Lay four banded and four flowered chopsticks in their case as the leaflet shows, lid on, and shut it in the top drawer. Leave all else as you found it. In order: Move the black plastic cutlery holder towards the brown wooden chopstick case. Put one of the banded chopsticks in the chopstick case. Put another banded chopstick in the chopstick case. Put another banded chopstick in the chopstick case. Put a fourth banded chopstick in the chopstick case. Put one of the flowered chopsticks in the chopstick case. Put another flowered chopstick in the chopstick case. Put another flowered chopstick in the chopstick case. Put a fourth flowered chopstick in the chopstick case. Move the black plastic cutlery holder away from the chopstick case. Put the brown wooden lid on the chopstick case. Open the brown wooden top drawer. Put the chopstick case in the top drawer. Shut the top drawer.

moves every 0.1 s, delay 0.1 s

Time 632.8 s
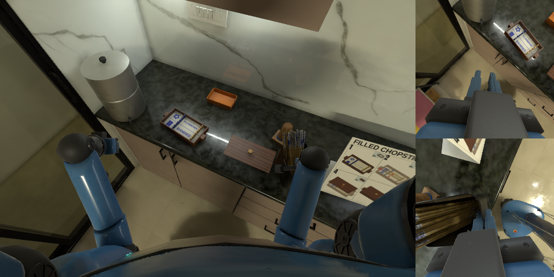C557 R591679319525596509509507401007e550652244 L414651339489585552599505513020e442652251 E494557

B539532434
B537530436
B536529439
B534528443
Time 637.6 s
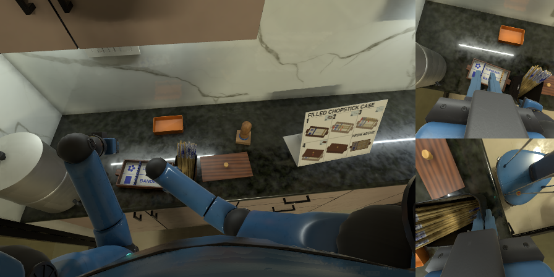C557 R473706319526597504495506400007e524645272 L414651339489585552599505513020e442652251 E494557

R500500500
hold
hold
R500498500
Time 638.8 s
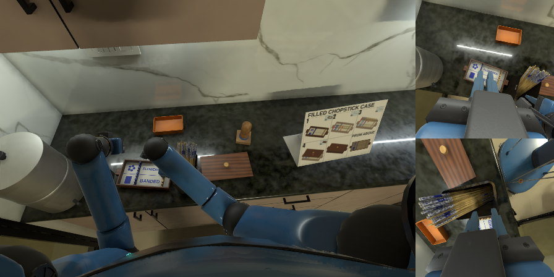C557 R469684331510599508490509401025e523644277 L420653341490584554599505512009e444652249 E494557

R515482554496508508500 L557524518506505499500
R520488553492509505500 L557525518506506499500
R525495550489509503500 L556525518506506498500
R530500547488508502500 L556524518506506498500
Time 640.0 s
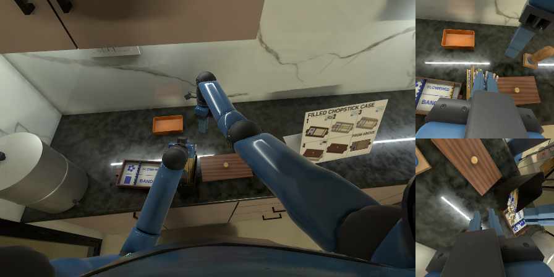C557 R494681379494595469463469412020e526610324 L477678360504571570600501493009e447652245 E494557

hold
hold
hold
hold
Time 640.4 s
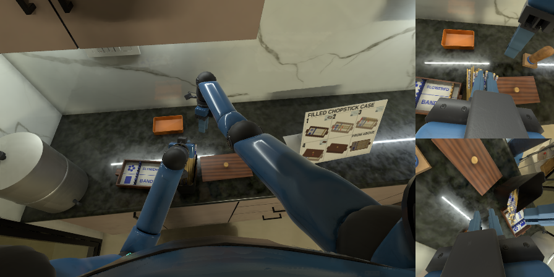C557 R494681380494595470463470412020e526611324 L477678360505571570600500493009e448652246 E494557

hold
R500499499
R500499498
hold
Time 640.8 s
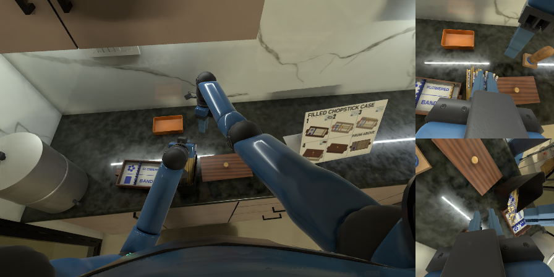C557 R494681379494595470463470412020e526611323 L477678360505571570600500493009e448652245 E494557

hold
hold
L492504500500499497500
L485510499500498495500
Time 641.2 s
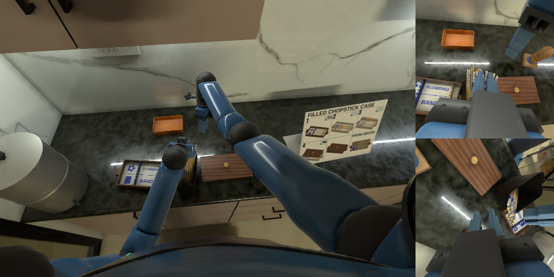C557 R494681379494595470463470412020e526612323 L476678360505571570600500493009e448652245 E494557

L485517500500498495500
L488520502500498496500
L493516502501499497500
L499512502
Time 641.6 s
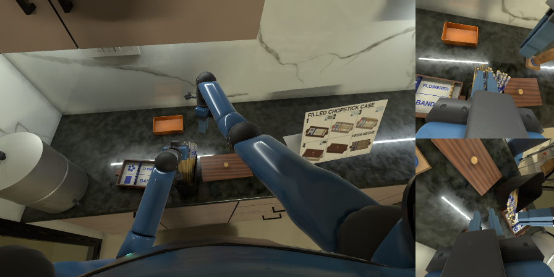C557 R494681379494595470463470412020e526612323 L471686361508571570600492496009e447652243 E494557

L501509502
L501507501
L501504500
hold
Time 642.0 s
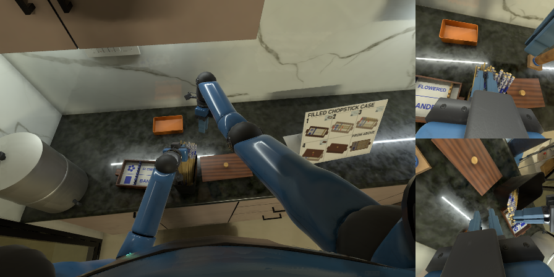C557 R494681379494595470463470412020e526612323 L470690361509570571600492496009e446652242 E494557

hold
L500499500500500500491
hold
L500500500
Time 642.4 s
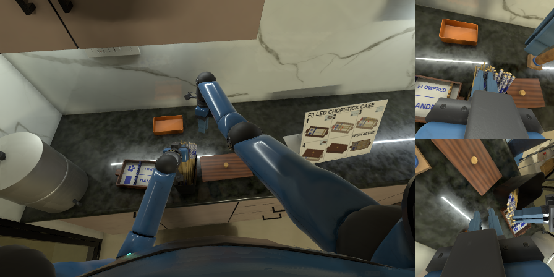C557 R494681379494595470463470412020e526612323 L471690361509570571600492496009e446652242 E494557

hold
hold
hold
L499489506
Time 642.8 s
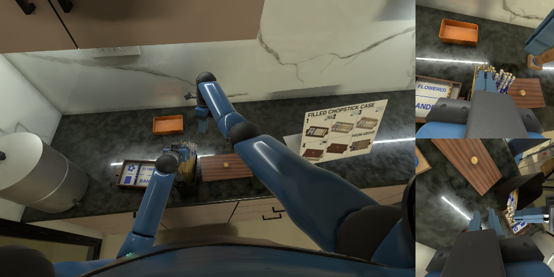C557 R494681379494595470463470412020e526612323 L471690361508570571600492496005e446652242 E494557

L499478513499500501500
L500470518494500501500
L501468519489500500500
L502468516481500500500
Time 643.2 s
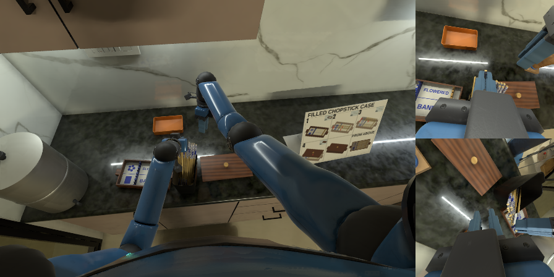C557 R494681379494595470463470412020e526612324 L470680368508574566600492496005e448652250 E494557

L502471510475499500500
L499479500472497502500
L495489488473494503500
L487501469482489501500
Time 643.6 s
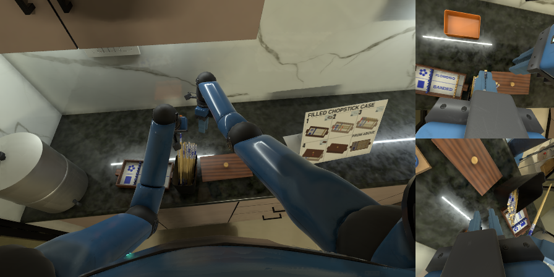C557 R494681379494595470463470412020e526612323 L470669370505593535600493503005e452646274 E494557

L479512452492486500500
L474518445496484499500
L473519445497483499500
L471521448498482499500
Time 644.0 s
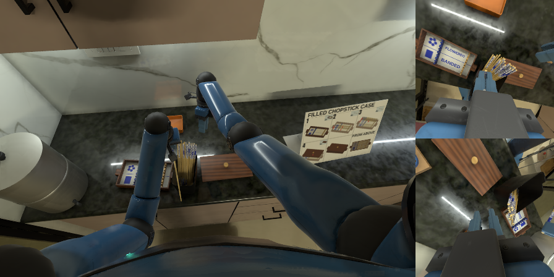C557 R494681379494595470463470412020e526612323 L461674350500597523597494525005e450649267 E494557

L468523452497480499500
L465525457497479499500
L462526461497477499500
L458527466497475499500
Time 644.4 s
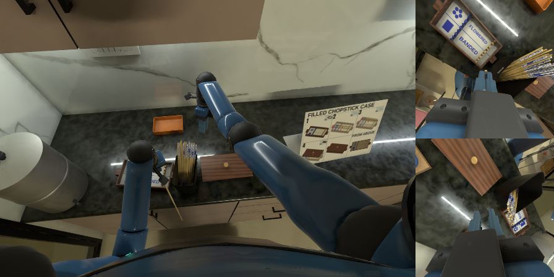C557 R494681379494595470463470412020e526612323 L446685329496598519584493554005e446652244 E494557

L454529472497474499500
L451531481496473499500
L449531491496473499500
L449530504497473499500
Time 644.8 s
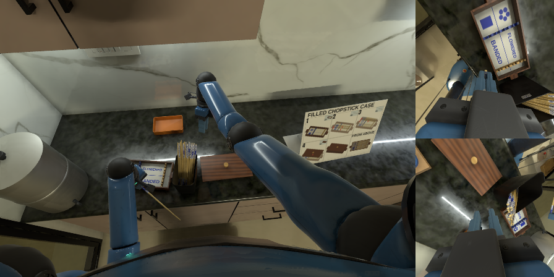C557 R494681380494595470463470412020e526612324 L426698318493599511555495583005e447652235 E494557

L451529515497474500500
L454526524497477500500
L458522529497479499500
L467517526498484499500
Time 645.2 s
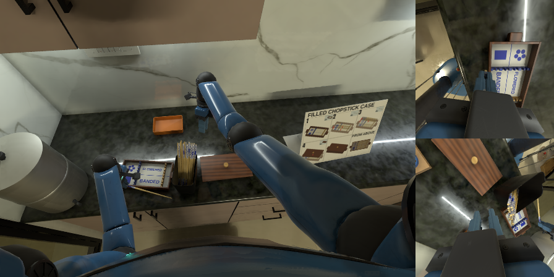C557 R494681379494595470463470412020e526612323 L404711325492600503520499598005e443652247 E494557

L477511520499489500500
L489505511
L498500504
hold
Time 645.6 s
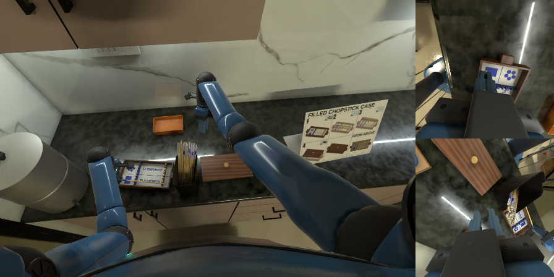C557 R494681379494595470463470412020e526612323 L396715331493600500506501600005e436650260 E494557

hold
hold
L499500500500499500500
hold
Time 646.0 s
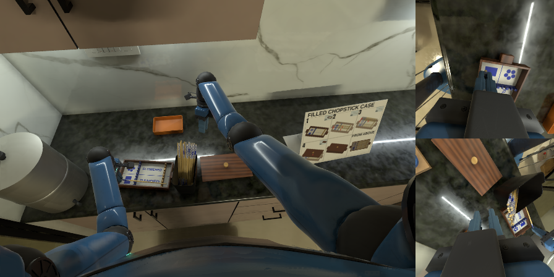C557 R494681379494595470463470412020e526612323 L396715332493600500506500600005e436650260 E494557

hold
L500509501
L499518501
L499518501
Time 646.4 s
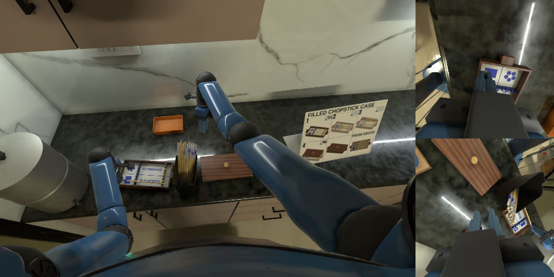C557 R494681379494595470463470412020e526612323 L396718332493600500505501600005e436650261 E494557

L500513500501500500510
L500507499501500500505
L500502499
hold
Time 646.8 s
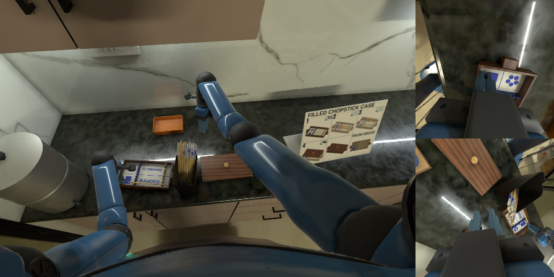C557 R494681379494595470463470412020e526612323 L396723332493600501505500600005e436649261 E494557

hold
hold
L500498500
L500487500
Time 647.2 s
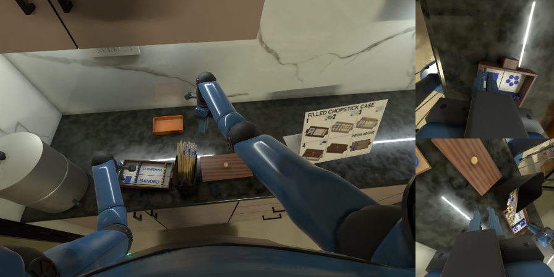C557 R494681379494595470463470412020e526612323 L395723332493600501505500600010e435649261 E494557

L503475499500501502500
L516469494500506506500
L531468490500511510500
L542469488500515514500
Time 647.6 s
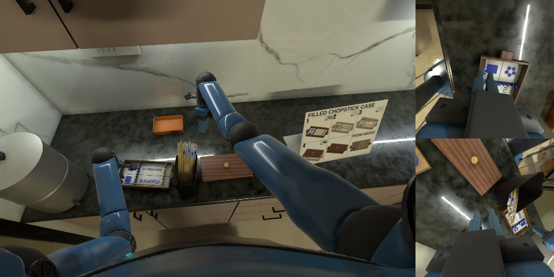C557 R494681379494595470463470412020e526612323 L401712330486599502512500599010e439651257 E494557

L548471489500518516500
L551473494501519517500
R500500500 L553475499501519518500
L554477504500520518500
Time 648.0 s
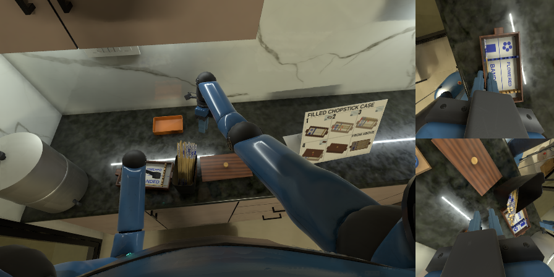C557 R494681379494595470463470412020e526612324 L422699327463593509537505593010e445652244 E494557

L555479509500520518500
L556480514501520518500
L556481518501520517500
L557483521501520517500
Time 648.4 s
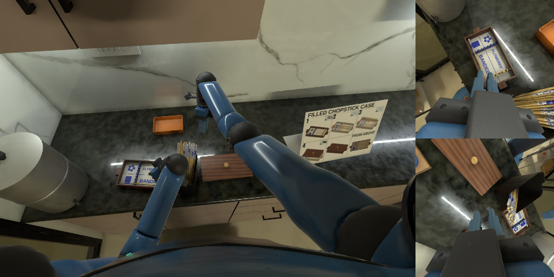C557 R494681379494595470463470412020e526612323 L446690332444579524560519578010e447652244 E494557

L557485525501519517500
L555487528501519517500
L554490531500519517500
L552493535500518516500
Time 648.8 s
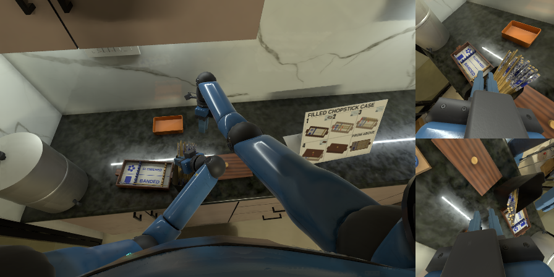C557 R494681379494595470463470412020e526612323 L471683344435562543573537558010e457651255 E494557

L547494536501516514500
L538496529501513511500
L527498521500509507500
L513499511500505503500
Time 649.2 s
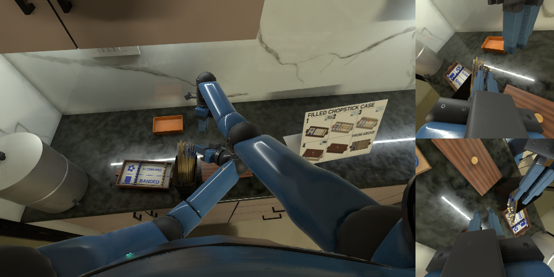C557 R494681379494595470463470412020e526612323 L490681357434548558575552542010e471645266 E494557

L503500503
hold
hold
hold
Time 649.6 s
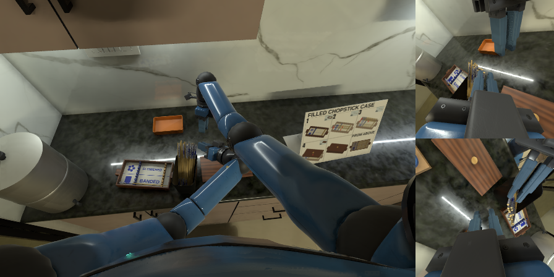C557 R494681379494595470463470412020e526612323 L492681360435547560575553540010e474644269 E494557

hold
L494507501501498503500
L489514502502495506500
L489514502502495505500
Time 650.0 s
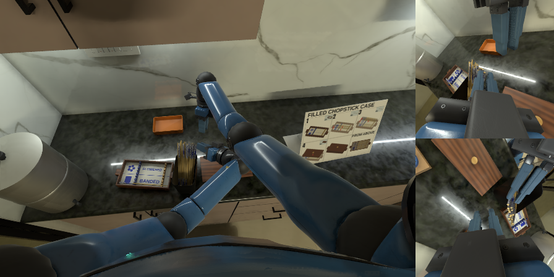C557 R494681379494595470463470412020e526612323 L490683360432545558572555542010e474643269 E494557

L491511502501497503500
L492509501
L494506500500500500490
L497504499
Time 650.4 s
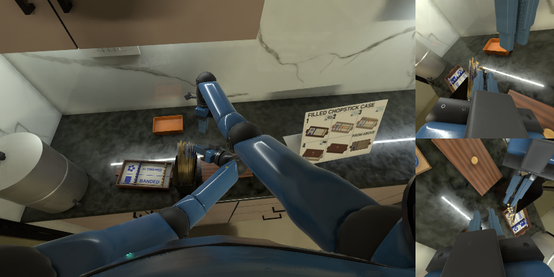C557 R494681379494595470463470412020e526612323 L486688361428541556568557546010e475642272 E494557

hold
hold
L500499500
L501496503499504496500
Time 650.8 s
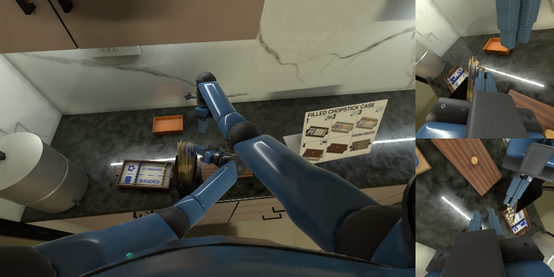C557 R494681379494595470463470412020e526612323 L486689361428541556568557546005e475642272 E494557

L502492506498509491500
L502488508497514487500
L502485510497517483500
L503483511497518482500
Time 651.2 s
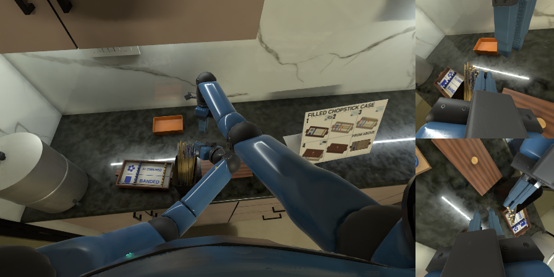C557 R494681379494595470463470412020e526612323 L486685364446553565583546532005e468646266 E494557

L504482511495519482500
L502480510490517482500
L500479509485515483500
L499480509481515484500
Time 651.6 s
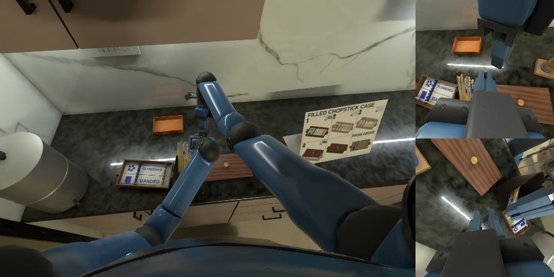C557 R494681379494595470463470412020e526612323 L487677368481572567598522504005e459649261 E494557

L498480508478514486500
L498482503475508491500
L497487495473503497500
L490497474480496500500
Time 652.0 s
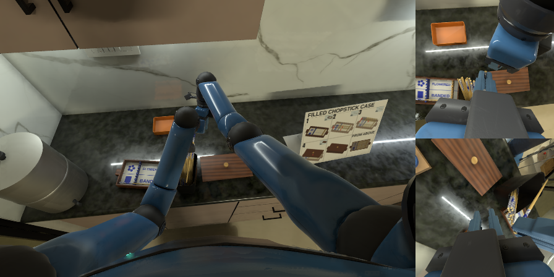C557 R494681379494595470463470412020e526612323 L486668370505592540599501484005e458645274 E494557

L483506452489490500500
L480511441495488499500
L478513438497488499500
L476515440498487500500
